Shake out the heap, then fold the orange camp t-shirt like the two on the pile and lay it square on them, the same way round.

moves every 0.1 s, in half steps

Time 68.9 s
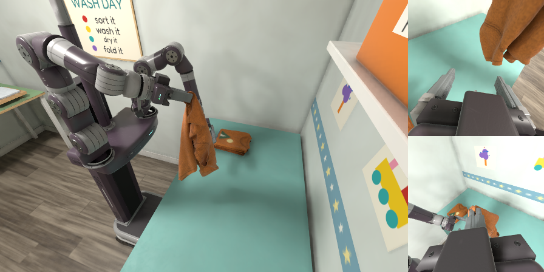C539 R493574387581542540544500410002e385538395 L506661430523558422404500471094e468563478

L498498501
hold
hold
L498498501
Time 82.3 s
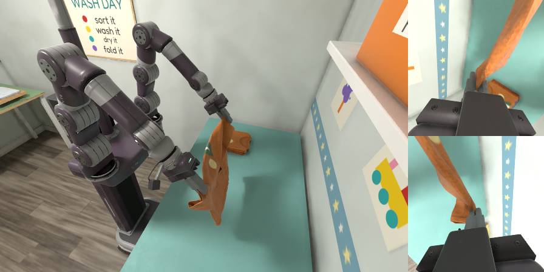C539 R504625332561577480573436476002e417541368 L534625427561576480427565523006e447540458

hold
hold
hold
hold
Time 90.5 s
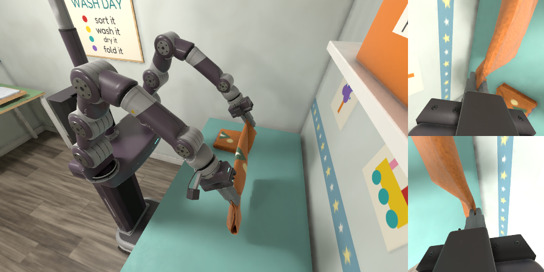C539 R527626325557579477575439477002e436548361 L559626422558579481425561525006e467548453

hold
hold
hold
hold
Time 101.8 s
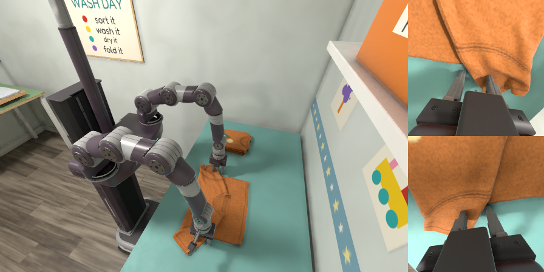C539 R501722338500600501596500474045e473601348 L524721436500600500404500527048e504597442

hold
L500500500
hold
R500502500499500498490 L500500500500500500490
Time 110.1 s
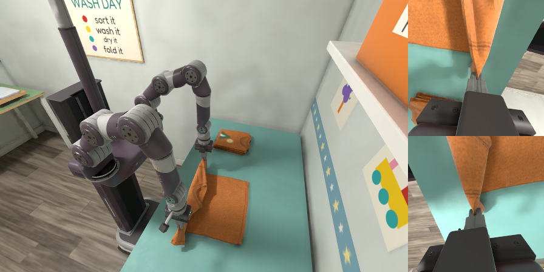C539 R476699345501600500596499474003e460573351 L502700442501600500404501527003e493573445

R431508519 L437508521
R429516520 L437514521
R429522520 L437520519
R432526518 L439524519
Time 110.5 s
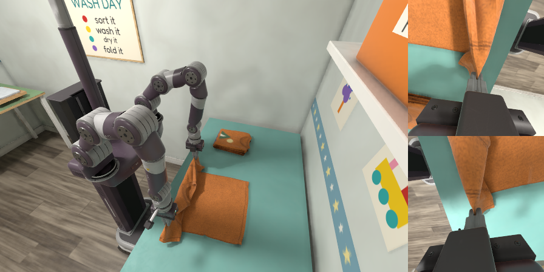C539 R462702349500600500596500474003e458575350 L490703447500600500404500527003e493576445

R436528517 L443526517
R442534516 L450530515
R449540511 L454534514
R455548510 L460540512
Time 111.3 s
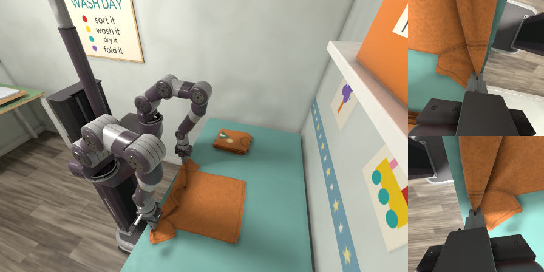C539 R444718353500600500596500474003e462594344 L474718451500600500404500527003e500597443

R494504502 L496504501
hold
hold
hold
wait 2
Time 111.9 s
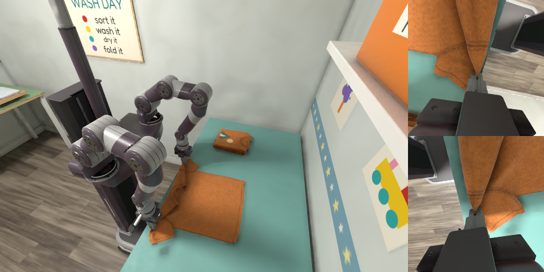C539 R444719353500600500596500474003e462595344 L473718451500600500404500527003e500598443

R498498501500500500528 L498498501500500500528
hold
hold
hold
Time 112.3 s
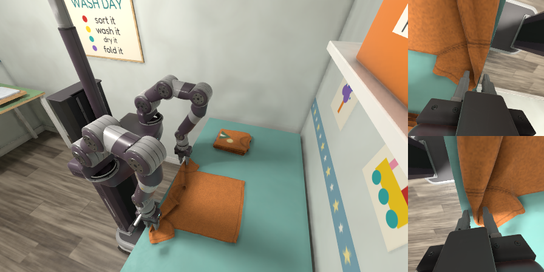C539 R444719353500600500596500474031e462595343 L473718451500600500404500527031e500597443

R500498500500500500511 L499498502500500500511
R498488499 L499488502
R497474497500500500508 L499474504500500500509
R496460495 L500460506
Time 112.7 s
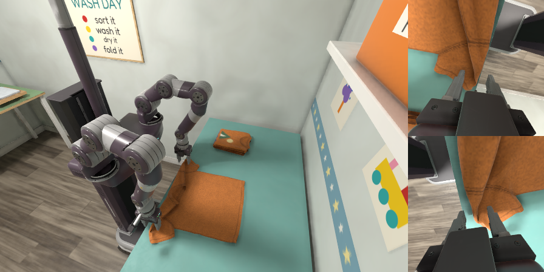C539 R444717353500600500596500474050e461592343 L473716452500600500404500527051e499595444

R496452493500500500503 L502452508499500498503
R496450493 L503450510
R497452490500502500503 L505454509500500500500e475442522
R499454490 L506456506e467440521
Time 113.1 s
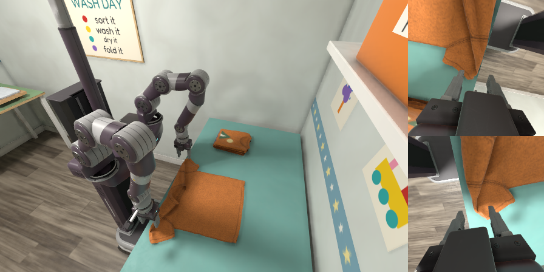C539 R443707351500600500596500473056e456581343 L474706454501600500404501527054e496583448

R501454489 L506456506501500502505e462442520
R503456489 L508458506e462446520
R503460489500500500503 L508462506e463452517
R501468491 L507468504e467462514
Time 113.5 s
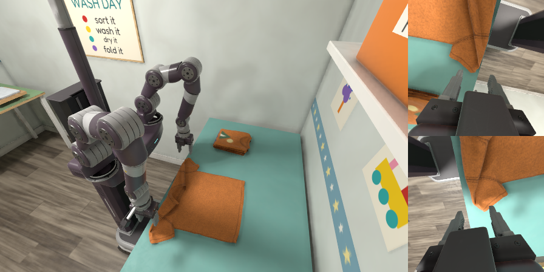C539 R444698349500600500596500473059e450571344 L476697455500600500404500527059e488572452

R502474493 L506476505e474472512
R501484496 L503486503e483484507
hold
L500498500
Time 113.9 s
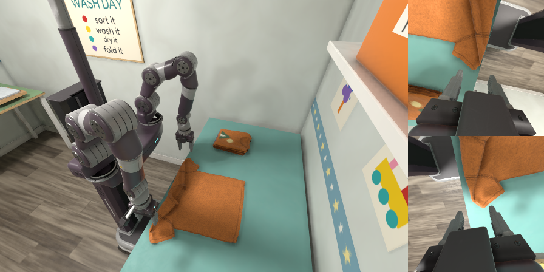C539 R444694347500600500596500473059e447567345 L477694455500600500404500527059e484567454

hold
hold
R502502508 L498502492
R509506516500500500496 L497506482500500500497
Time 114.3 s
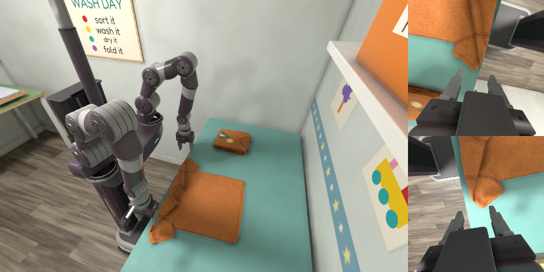C539 R445695348500600500596500473059e448567346 L477694454500600500404500527059e484568453

R516510526 L496512468
R521516535500500500497 L495516456500500500496
R525520542 L494520445
R529520546500500500496 L494522439498500499497
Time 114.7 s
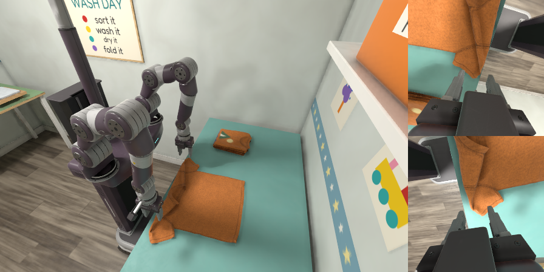C539 R449698355499600500596501473052e454571353 L477698446500600501404500527052e483571442

R529520548 L493522437
R529522548502500499497 L492522440498500501497
R529522546 L495520441
R526520544 L495520443
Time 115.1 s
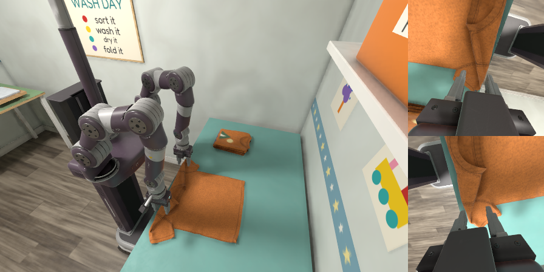C539 R456703364499600500596501473045e461576363 L476703433500600501404500526046e480576429

R522514537 L496516451
R517510528 L495512464
R509506516 L496506480
R502502508 L500502492499500498497
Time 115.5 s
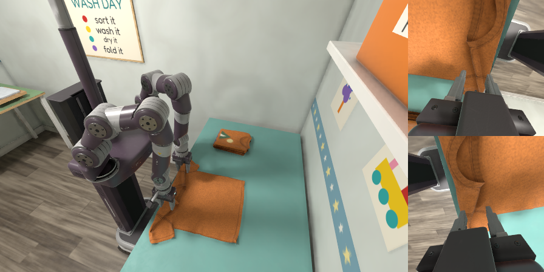C539 R459706370499600500596501473045e464578370 L475706424500600500404500527046e477579422

L499498498500500500497
L498498501
hold
hold
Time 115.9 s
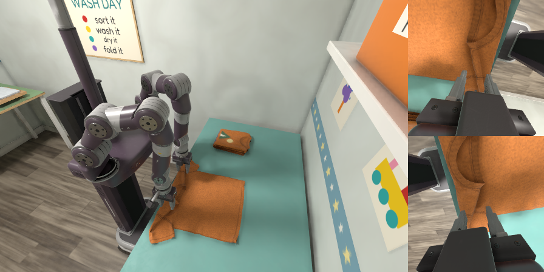C539 R459706370499600500596501473045e464578370 L475706424500600500404500527043e477579422

R499506504 L499504496
R502514508498500499497 L500512492
R503522511 L500520487
R504528513 L502526485498498499500
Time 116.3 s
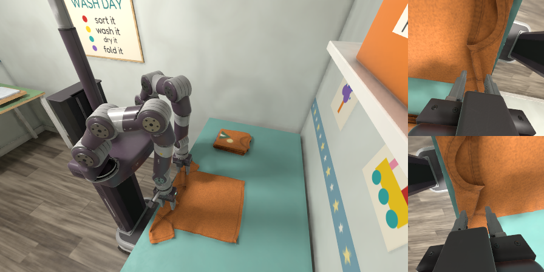C539 R460708371500600499596500473042e466581372 L475708423500600500404500527043e477581420

R503532511 L500530487
R503534510 L500532492
R502536506 L499534496
R499534502 L498532501
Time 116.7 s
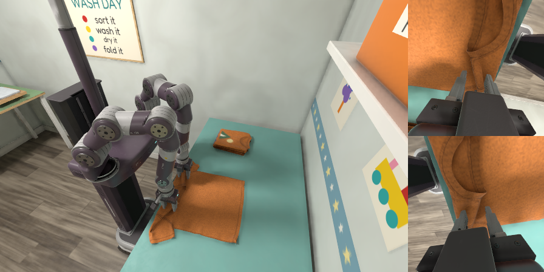C539 R461716373500600499596500473042e469589374 L476715420500600500403500526043e479588417

R498526501 L498526501
R498518501 L500518500
L498510501
hold
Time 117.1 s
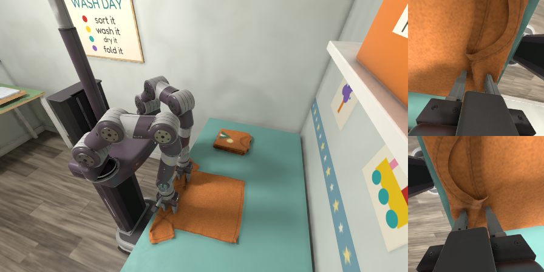C539 R461720373500600499596500473042e471594374 L476720420500600499403500526043e480593416

R500498500
hold
hold
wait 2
R498502501502498499500 L498500501502502499500
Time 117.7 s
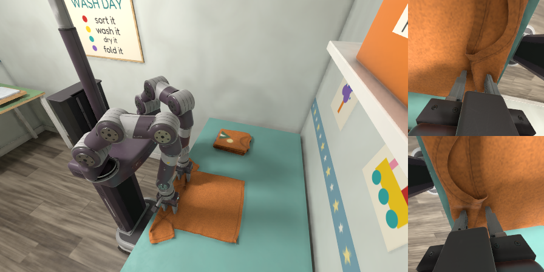C539 R461720373500600499596500473042e471594374 L476720420500600499403500526043e480593416

R497504503502498499490 L496502501502502499491
R494504502 L494502502
R492502502499500498490 L492500502500500500491
R490500503 L492498502
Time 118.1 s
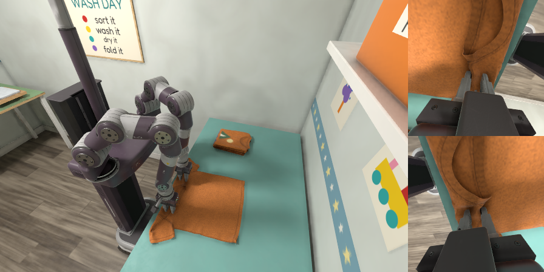C539 R460721374501600500597499474025e471594373 L475720421500600500404500527025e479593415

R490500503500500500490 L492498502500500500491
R490502503500500500490 L491500505
R490500503500500500494 L491500505500500500493
R490500503 L491498505
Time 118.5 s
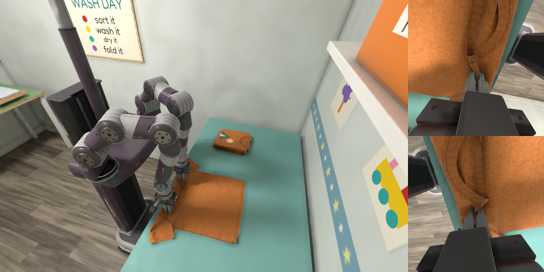C539 R459721374500600500597500474009e471594374 L473720421500600500404500527009e479594415

R490502503500500500495 L492498502
R490500503500500500495 L490498503
R490500503 L490500503500500500495
R492502502
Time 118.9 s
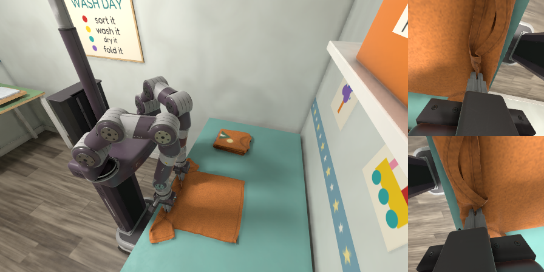C539 R457721374501600500597499474005e471595374 L472720422500600500404500527003e478594414

hold
hold
hold
R496494501 L498492501500500500490
R494486502 L496484501
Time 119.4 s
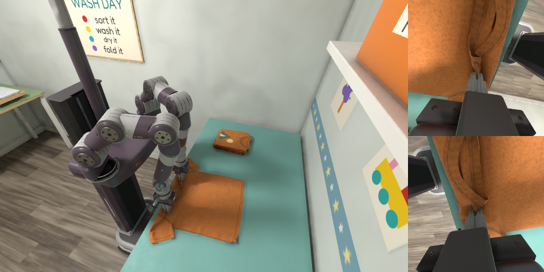C539 R457720374501600500597500474004e470594374 L472720422500600500404500527003e478593414

R496482501 L496480499
R496480499 L496480499
R498480499499502502500 L496480501
R498482501 L496482501
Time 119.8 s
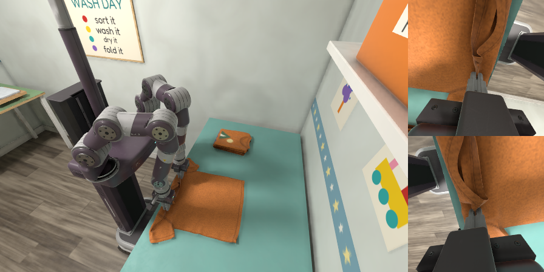C539 R457717374500600500596500474004e469590374 L471716422500600500404500527002e476589415

R498488501
L498496501
hold
hold
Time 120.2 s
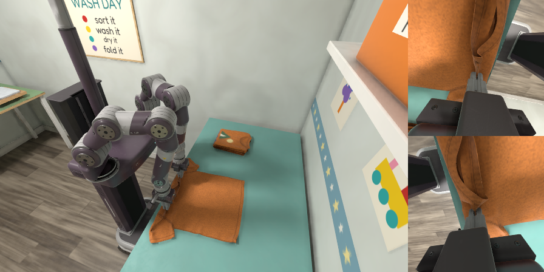C539 R457715374499600500596501473004e469589374 L471714422500600500404500527002e476588415

B496500500
B483500500
B468500500
B458500500
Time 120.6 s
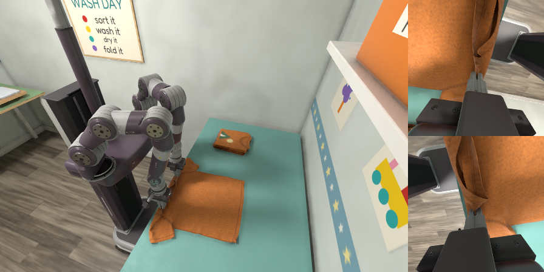C539 R449716377499600500596501473004e462589377 L463715424500600500404500527002e470588417

B459500500
B469500500
hold
hold
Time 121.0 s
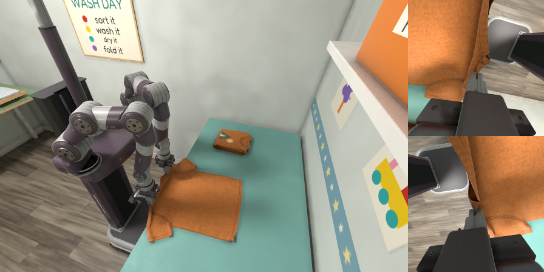C539 R437715381500600499596500473004e450589380 L451714428501600500404501527002e458588421

hold
hold
hold
hold
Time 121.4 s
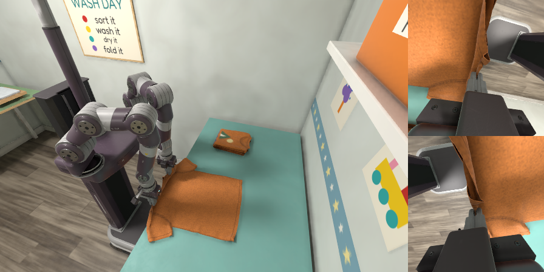C539 R439715380499600500596501473004e451589380 L453714427500600500404500527002e458588421

hold
hold
hold
hold
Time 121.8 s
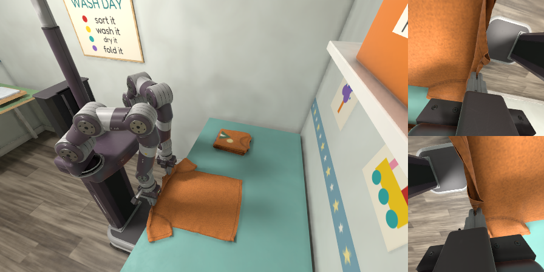C539 R439715380499600500596501473004e451589380 L453714427500600500404500527002e458588421

hold
hold
hold
R498508499 L494510500
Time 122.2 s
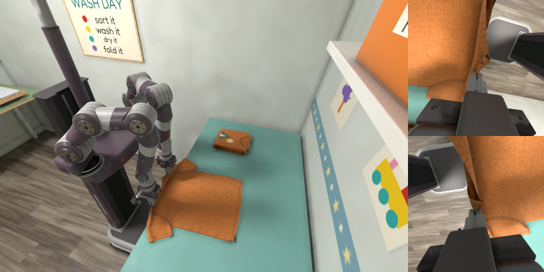C539 R439715380499600500596500473004e451589380 L453714427500600500404500527002e458588421

R497518497500500500527 L489520499500500500529
R493520498499500498500 L484522501
R488516502499500498531 L480516504498500499538
R469508509 L470508511
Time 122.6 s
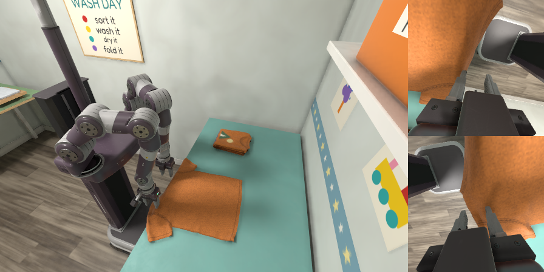C539 R437720380500600500596500473043e452593380 L449719428500600500404501527043e457593419

R456500513500500500504 L461500516500500500504
R465486509 L471486513
R481470500500500500503 L486472510500500500503
R492454494 L499458509
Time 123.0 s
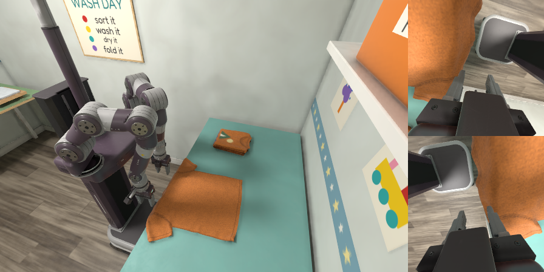C539 R431717381500600500596500473050e451592382 L444716430501600500404501527050e454591418

R493444492 L502448512
R494444487 L503448516
R495452483500500500504 L505454517500500500505
R497456478 L509458516
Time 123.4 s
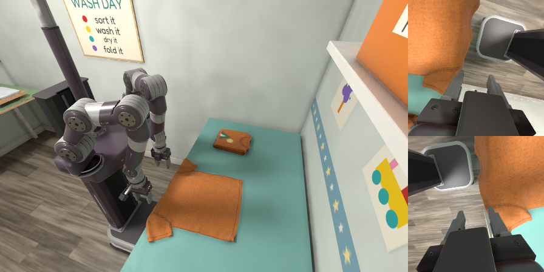C539 R430705378500600500596500473054e446580378 L446705433500600499404501527055e453580424

R501456475500500500503 L513458515
R501458470 L515460516
R502460466 L518462519500500500504
R502464464 L520464519
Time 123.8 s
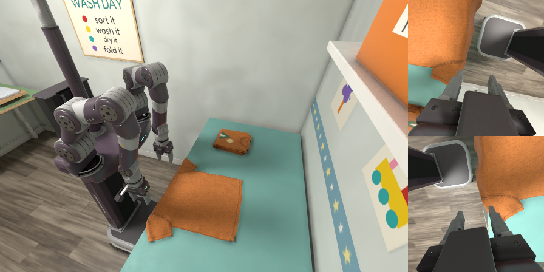C539 R431696371500600500596500473057e439570371 L450697437500600499404501527059e454571432

R502468464500500500503 L520468517
R501476468 L519474513
R501482477498500501500 L514482510
R502490487 L506490506
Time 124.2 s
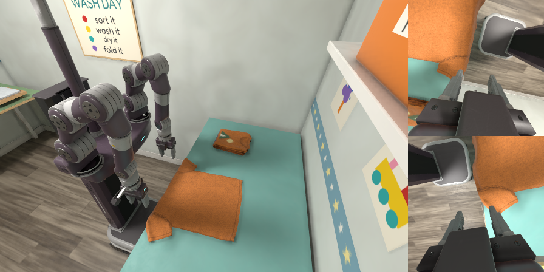C539 R431692365500600500596500473060e433565365 L453692439500600499404501527059e454565439

hold
hold
hold
hold
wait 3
